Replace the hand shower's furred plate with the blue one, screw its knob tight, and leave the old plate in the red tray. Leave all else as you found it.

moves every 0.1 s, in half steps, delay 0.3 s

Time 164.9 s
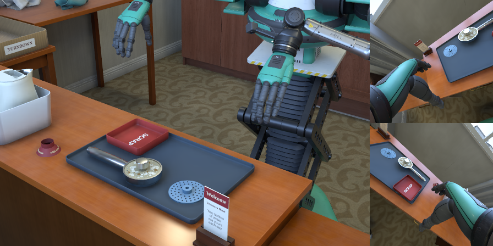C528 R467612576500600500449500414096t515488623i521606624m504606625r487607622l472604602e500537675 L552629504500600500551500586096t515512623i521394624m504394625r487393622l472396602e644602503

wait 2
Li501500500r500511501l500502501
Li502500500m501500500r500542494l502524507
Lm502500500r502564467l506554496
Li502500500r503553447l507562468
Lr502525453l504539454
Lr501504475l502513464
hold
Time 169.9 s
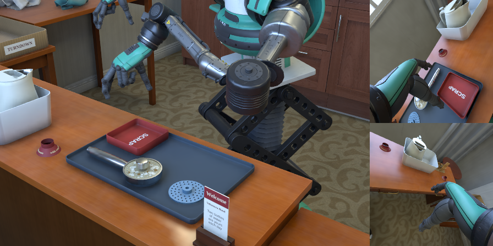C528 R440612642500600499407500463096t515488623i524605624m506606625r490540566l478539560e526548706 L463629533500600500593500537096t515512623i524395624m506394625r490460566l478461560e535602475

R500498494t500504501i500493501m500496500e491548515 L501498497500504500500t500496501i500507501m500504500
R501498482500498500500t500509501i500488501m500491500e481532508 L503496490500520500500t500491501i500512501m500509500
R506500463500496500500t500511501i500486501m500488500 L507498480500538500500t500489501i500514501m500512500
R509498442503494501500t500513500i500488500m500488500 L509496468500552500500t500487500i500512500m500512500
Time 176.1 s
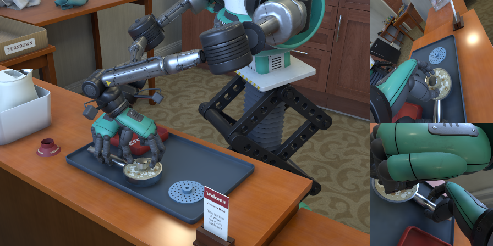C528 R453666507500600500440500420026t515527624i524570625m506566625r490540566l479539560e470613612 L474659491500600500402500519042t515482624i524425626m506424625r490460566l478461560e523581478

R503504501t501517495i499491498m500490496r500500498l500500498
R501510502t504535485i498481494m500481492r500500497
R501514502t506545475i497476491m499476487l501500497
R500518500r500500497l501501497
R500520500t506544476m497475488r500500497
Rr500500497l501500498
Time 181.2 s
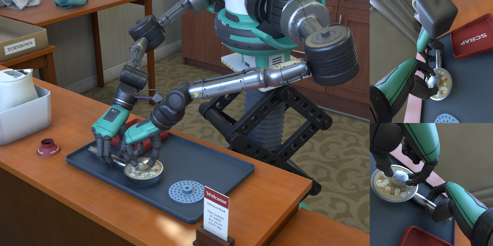C528 R453666507499600499440499420019t517530623i525565624m511565624r490542556l478542551e470614612 L475659490500600499592500460028t516475624i524431626m506434625r490457556l478458551e573580462

L498502501503594501500r500502507l501503504
L496502502502604499500m500497500l501501505
L496502502500612500500i499500499r500500504
L496500500500616500500r500500502l500500503e399512522
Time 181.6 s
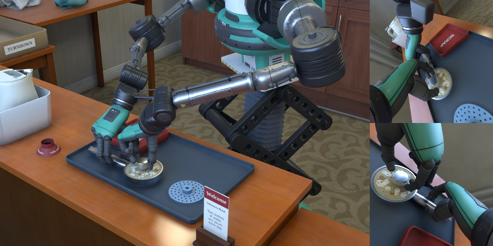C528 R453666507499600499440499420019t517531623i525565624m511565624r490542556l478542551e470614612 L475659490500600500552500415040t515480624i524425626m506425625r490459561l479461554e564582462

L497500499500616500500r500500502
L497500499499616498500l500500502
L497504499497614499500r500500502e408500539
L497504499497614499500r500501501
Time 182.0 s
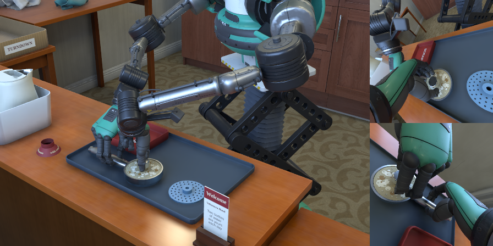C528 R453666507499600499440499420019t517530623i525565624m511565624r490542556l478542551e470614612 L475659490499600500476500403040t515480624i523425625m506425625r490459564l478461558e545585466

L497502499497616499500r500501501
L499502498497616499500e448490532
L498502496497616499500
L498502496496614500500e472478516
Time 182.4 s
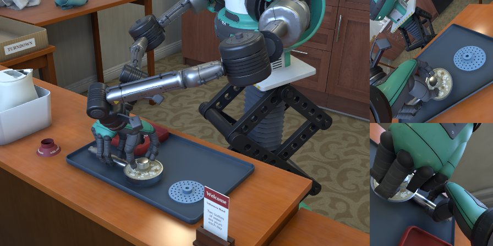C528 R453666507499600499440499420019t517531623i525565624m511565624r490542556l478542551e470614612 L475659491499600501419500441040t515480624i523425625m506425625r490460566l478461559e530585474

L498502496497592499500
L498500496497548499500
hold
hold
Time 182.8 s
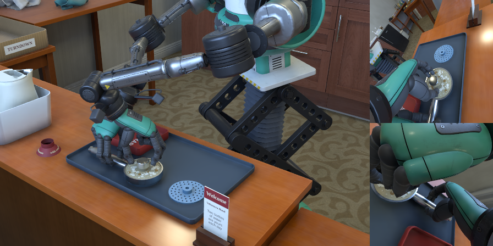C528 R453666507499600499440499420019t517531623i525565624m511565624r490542556l478542551e470614612 L475659491500600501401499512040t515480624i523425625m506425625r490460566l478461559e524582477

L498504496500500500500
hold
L499502498t500495500i500504500m500505500
L502502499500498500500t500489500i500510500m500510500
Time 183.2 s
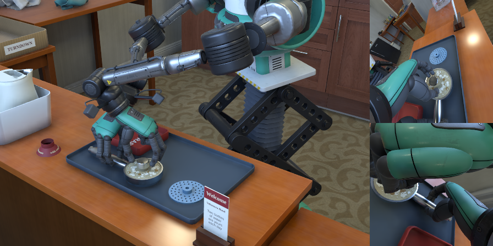C528 R453666507499600499440499420019t517531623i525565624m511565624r490542556l478542551e470614612 L475659491500600500402500519040t515480624i523425625m506425625r490460566l478461559e524582477

L502502499500494500500i500510500m501511500
L499502498500488500500t500498500i500500501m500501500
L498502496500464500500t500493498i500500499m500500499r500500498l501500499
L498502496500428500500t501487496i499503498m500502498r500500497l501500497
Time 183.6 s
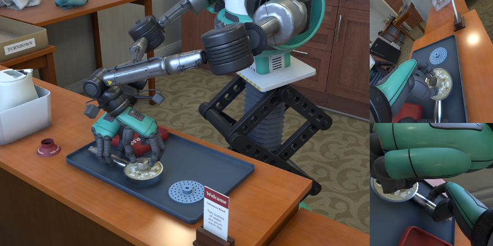C528 R453666507499600499440499420019t517531623i525565624m511565624r490542556l478542551e470614612 L475659491500600500401500516026t515475625i524432625m506434625r490460566l478461559e524582477

L498502496502398499500t501486496i499505498m500504498e519512488
R501524502 L500502496502386499500t503486497i499506499m500504499r500500497
L500500496503384501500t504487496r500500497l500500498
L502502495501384502500t504485496i499507499m500505499l500500498e565506463
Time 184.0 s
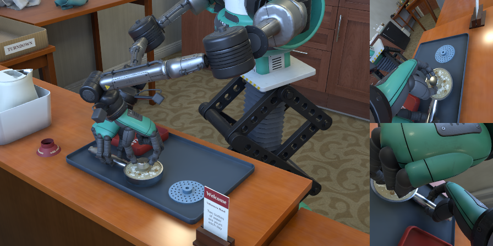C528 R453666507500600499440499420019t517531623i525565624m511565624r490542556l478542551e470614612 L475659491500600500406500465025t513473624i523432624m506434624r490460563l479461557e526584476

L502502495500384500500t505484496r500500497l500499498
L502502495502384499500r500500497l500499498
L502502495503384501500l500499498e597494463
L502502495503384501500r500499498l500499498
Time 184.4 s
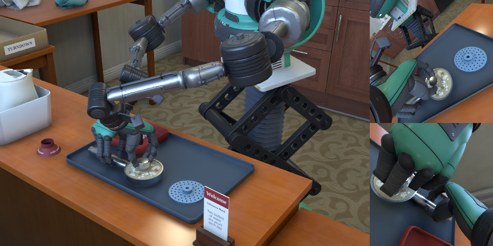C528 R453666507499600499440499420019t517530623i525565624m511565624r490542556l478542551e470614612 L475659490500600499460499408024t513473624i523432625m506435624r490460560l479460554e537585470

L503502497503384501500r500499498l500499498
L503502497503384501500
L504502498501390502500
L504502498500404500500t505485496i499508498r499499499e568482496
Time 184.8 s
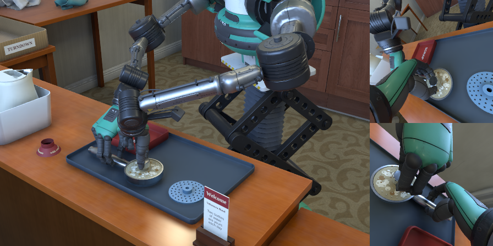C528 R453666507499600499440499420019t517530623i525565624m511565624r490542556l478542551e470614612 L475659490500600499538499407024t513472624i523432625m506435624r490459557l478459552e556584463

L502502499500416500500
L500504500501422502500
L500504500501424502500r500498499
L501502502501426502500
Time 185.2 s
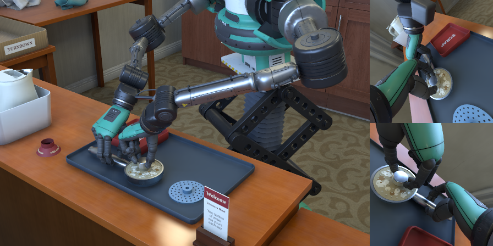C528 R453666507499600499440499420019t517530623i525565624m511565624r490542556l478542551e470614612 L475659490501600499586499449024t514472624i523431625m506434624r490458556l478458551e570581462

L498502501501440502500
L498502501501466502500
hold
hold
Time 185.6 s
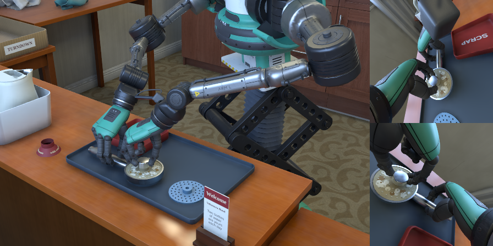C528 R453666507499600499440499420019t516531623i525565624m511565624r490542556l478542551e470614612 L476659490500600500600500491024t514472624i523432625m506434624r490457556l478458551e575581462

hold
L496502500500508500500t502492498i500504499m500503499
L496502500500520500500t500499500i500501500m500501500
L498502501501542497500t500501500i500499500m500499500
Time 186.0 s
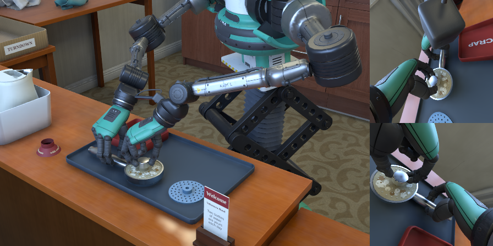C528 R453666507499600499440499420019t516531623i525565624m511565624r490542556l478542551e470614612 L476659490500600500600500493024t514472624i523432625m506434624r490457556l478458551e575581462

L498502501501560497500t500501500i500498500m500498500
L496502500500570500500t500502500i500497500m500498500
L495502498500576500500t500502500i500497500m500498500
L497502497500584500500t500506500i500496500m500494500r500501502l500501502
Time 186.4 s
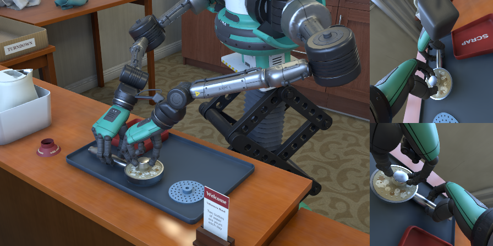C528 R453666507499600499440499420019t516531623i525565624m511565624r490542556l478542551e470614612 L476659490500600500593500463028t515474624i523430625m506432625r490457556l478458551e574581462

L496500500502592499500t500506500i500498500r500502506l500501503
L496500502502602499500r500501504l501503504
L496500502502610499500t500502500r500503504l501501505
L497502499500614500500r500502504l500500503e402512518
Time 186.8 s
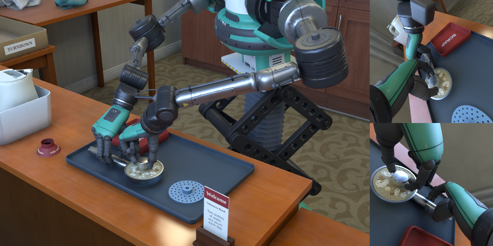C528 R453666507499600499440499420019t516531623i525565624m511565624r490542556l478542551e470614612 L475659490500600499564499423037t515479624i524426625m506428625r490458558l478459553e566583462

L497502499500616500500m500499501l500500503
L496502500499616498500
L497502499499616498500r500500502e405502537
L497502499497614499500l501500501
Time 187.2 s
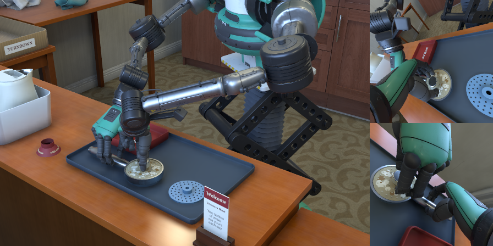C528 R453666507499600499440499420019t516531623i525565624m511565624r490542556l478542551e470614612 L475658490499600500481500402040t515481624i524426625m506426625r490461564l478461558e548585466

L498502496497614499500r500499501
L499502498497614499500r500499501l500500501e438490534
L499502498497616499500l500500501
L498502496496616500500
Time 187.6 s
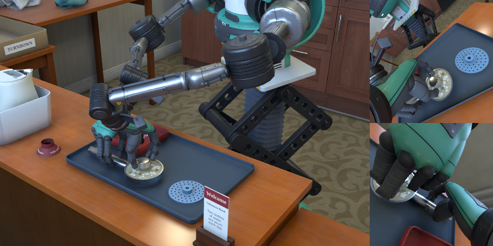C528 R453666507499600499440499420019t517531623i525565624m511565624r490542556l478542551e470614612 L475659491499600501423500436040t515481624i524426625m506425625r490461565l479461559e531586473

L498502496496602500500e481482512
L498502496497562499500
hold
hold
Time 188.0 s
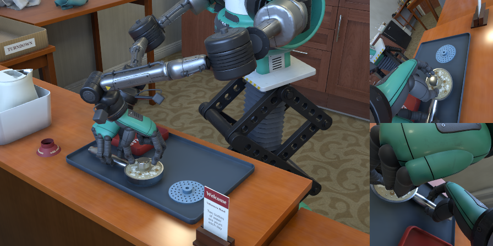C528 R453666507499600499440499420019t517531623i525565624m511565624r490542556l478542551e470614612 L475658491499600500401499515040t515481624i524426625m506425625r490460566l479461560e525583477

hold
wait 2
L497502497
L496504495
L496504495500502500500
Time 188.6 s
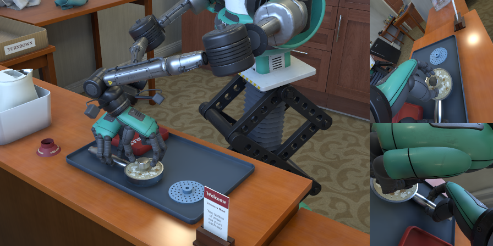C528 R453666507499600499440499420019t517531623i525565624m511565624r490542556l478542551e470614612 L475659491500600500402500518040t515481624i524426625m506425625r490460566l479461560e524582477

hold
hold
L499502498500498500500m500502500
L500502500500494500500t500494500i500506500m500507500
L500502500500490500500t500489500i500511500m500511500
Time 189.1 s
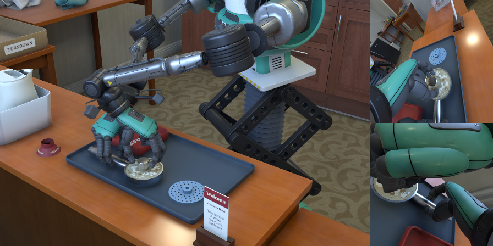C528 R453666507499600499440499420019t517531623i525565624m511565624r490542556l478542551e470614612 L475659490500600500402500519040t515481624i524426625m506425625r490460566l479461560e524582477

L499502498502482499500t501495500i500502500m500502499l500500499
L498502496502448499500t500501500i500501500m500502500l501500500
L497502497502410499500t501498499i500502499m500502499
L498502496500390500500t501491498i499507499m500507499r500500498l500500499e526512483
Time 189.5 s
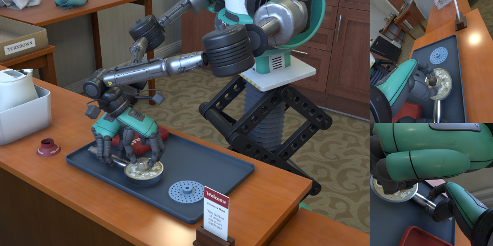C528 R453666507499600499440499420019t517531623i525565624m511565624r490542556l478542551e470614612 L475659491500600500401500512027t514475624i524432626m506433626r490460566l479461560e524583477

L498502496501386502500t502484496i499510498m500509497r500500497l500500497
L498500494501386502500t502483496i499509498m500508497
L498500494503384501500r500500497l501500497e569504463
L500500494503386501500r500500497
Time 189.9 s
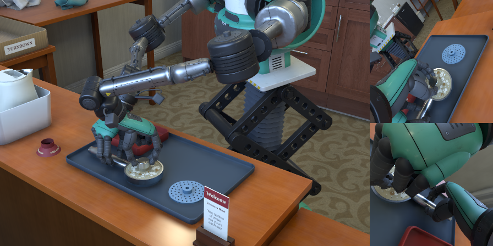C528 R453666507499600499440499420019t517531623i525565624m511565624r490542556l478542551e470614612 L475659491499600499421499438024t514474624i524434625m506436625r490460564l479461558e529586474

L500500496501386502500t504484496l501499498
L500500496501386502500r500500497l500500498e600490466
L500500496501384502500
L500500496501384502500t505485496r500499497l500500498
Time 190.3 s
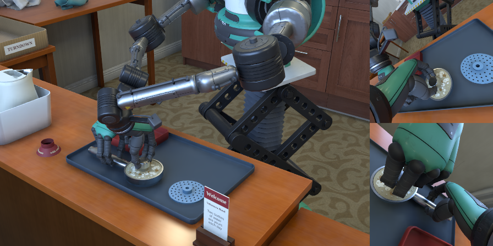C528 R453666507499600499440499420019t517531623i525565624m511565624r490542556l478542551e470614612 L475659490500600499489499401023t513473624i524434625m507435625r490460561l479460555e544586467

L503500497501388502500
L503502497501398502500
L501502497501410502500i498509498r499499498l500499499
L502502499498418501500
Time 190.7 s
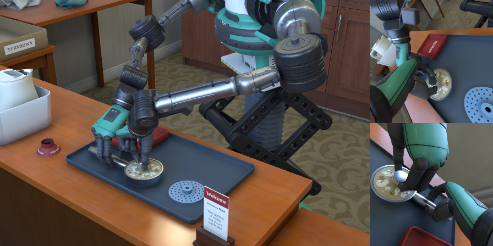C528 R453666507499600499440499420019t517531623i525565624m511565624r490542556l478542551e470614612 L475659490500600500563499422023t514473624i524433625m507435625r491459558l479460553e564584463

L502502499498424501500e530486501
L502502499498426501500i499510497r500498499l500499499
L500500500501432502500
L500500500499456503500
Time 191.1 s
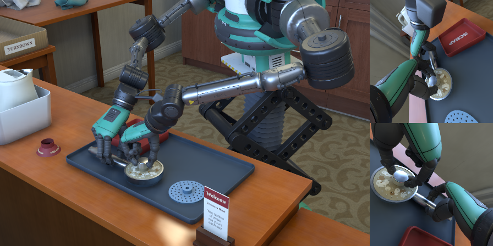C528 R453666507499600499440499420019t517531623i525565624m511565624r490542556l478542551e470614612 L475659490500600500593499462023t515472624i524433625m507435625r490459556l478459552e573582462

hold
Lt503488497i498508498m499506498
Lt503491498i498507499m499504499
L497500499i498507498
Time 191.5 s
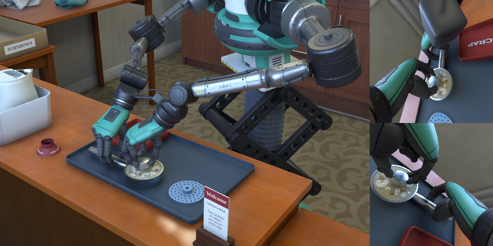C528 R453666507499600499440499420019t517531623i525565624m511565624r490542556l478542551e470614612 L476659490499600500600501494023t515472624i524433625m507436625r490457556l478458551e575581463

L497500499500504500500t501495499i500504499m500502499
L497500499500512500500t499500500i501500500m501500500
L499502498501528497500t500501500i501499500m501499500
L499502498501550497500t500501500i500499500m500498500
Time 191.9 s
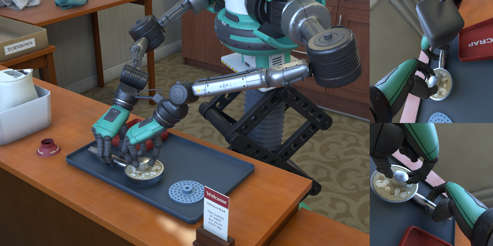C528 R453666507499600499440499420019t517531623i525565624m511565624r490542556l478542551e470614612 L476659490499600500600501492024t515473624i524433625m506436625r490457556l478458551e575581462

L497502499499566498500t500502500i500498500m500498500
L497502499500574500500t500503500i500498500m500497500
L498502501500582500500t500506500i500495500m500492500r500501504l501502502
L497500499502586499500m500491499l501503503
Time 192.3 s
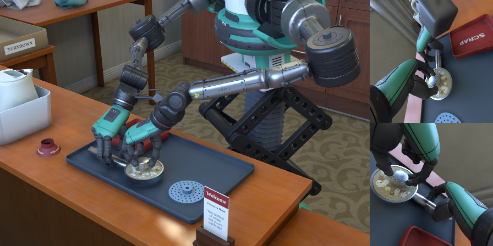C528 R453666507499600499440499420019t517531623i525565624m511565624r490542556l478542551e470614612 L475659490500600499593500463028t515475624i525430626m506433625r490457556l478458551e574581462

L496500500502596499500i499497500m500495500r500502507l500502505
L496502500502606499500
L496502502500614500500r500500503l500500502e402514514
L496500502500616500500r500500502l501500502
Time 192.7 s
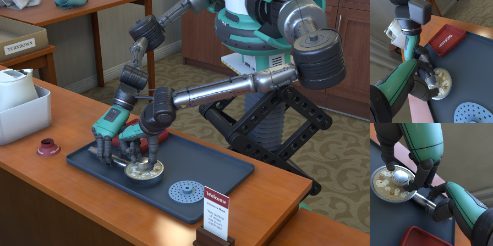C528 R453666507499600499440499420019t517531623i525565624m511565624r490542556l478542551e470614612 L475659490500600500549500413040t515480624i524426626m506425625r490459561l478461555e564583462

L496500500500616500500r500500502
L497502499499614498500r500501503e402504535
L497502499497614499500l500500502
L497502499497616499500
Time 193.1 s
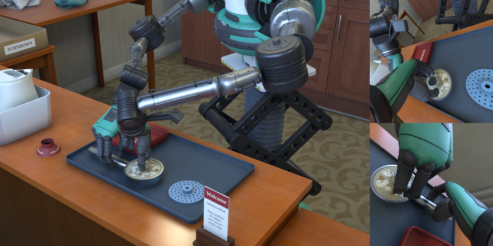C528 R453666507499600499440499420019t517531623i525565624m511565624r490542556l478542551e470614612 L475659490499600501472500404040t515481624i524426626m506425625r490459564l479461557e545586466

L499504498497616499500e433492536
L497502499497616499500
L498500496496614500500
L498502496496614500500e476482514
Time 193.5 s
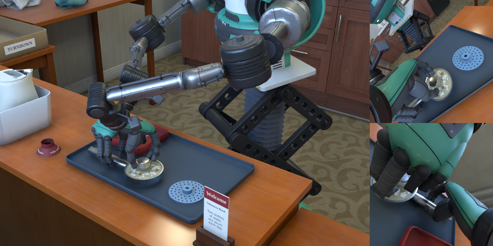C528 R453666507499600499440499420019t517531623i525565624m511565624r490542556l478542551e470614612 L475659491499600501417500445040t515481624i524426626m506425625r490460566l479461559e530586474

L498502496496584500500
L497502497497540499500
hold
L498502496500500500500
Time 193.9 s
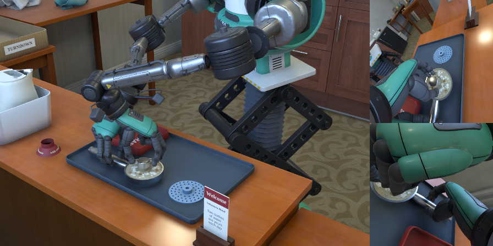C528 R453666507499600499440499420019t517531623i525565624m511565624r490542556l478542551e470614612 L475659491500600500401499515040t515481624i524426626m506425625r490460566l479461559e525583477

hold
hold
L497502497500498500500t500497500i500505500m500504500
L498502496500496500500t500491500i500511500m500509500
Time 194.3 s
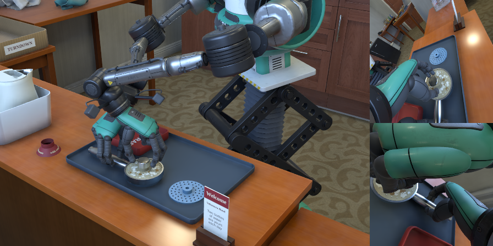C528 R453666507499600499440499420019t517531623i525565624m511565624r490542556l478542551e470614612 L475659491500600500402500519040t515481624i524426626m506425625r490460566l479461559e524582477

L499502498500492500500t500498500i500502500m500501500
L499502498500482500500t500492499i500504499m500503499r500500498l500500499
L497502497500446500500t500502500m500504500r499500500l500500501
L497502497502410499500i500501500m500505500r499500500e512512493
L498502496502390499500m500504500r500500501
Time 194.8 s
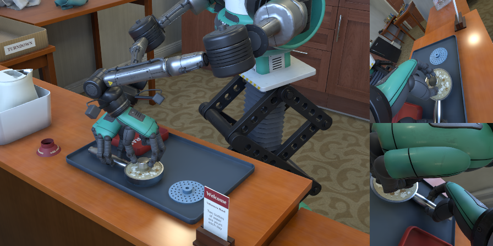C528 R453666507499600499440499420019t517531623i525565624m511565624r490542556l478542551e470614612 L475659490499600499401499512030t515476624i524431626m506430625r490460566l479461559e525583477

L497502497503386501500t501496500i500501500m500501500l501500500
L498502496501386502500t501489498i499505499m500504498r501500498l501499498e554508467
L498502494501386502500t501483496i499508498m500506497r500500497
L498500496501386502500t502484496i499508498m500507497l501500497
